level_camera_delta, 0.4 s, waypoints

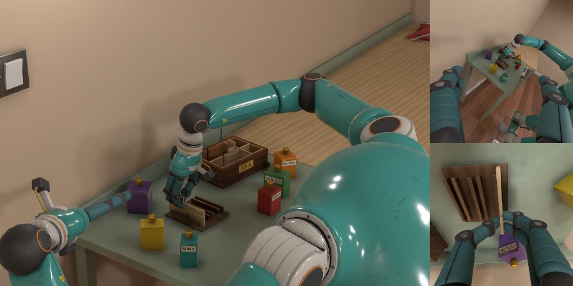R -76 860 1532, -16 98 14, -62 1 -78, 0, tips 0 -8 144, 12 8 146, -12 8 146. L -214 618 1061, 19 27 94, 92 -38 -8, 126, tips 0 75 145, 12 -74 147, -12 -74 147. Base. Camera 918, 0 42 91, 100 -1 0

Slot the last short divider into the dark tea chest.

R500495500500500500501t500528481i500477488m500476487 L500500500
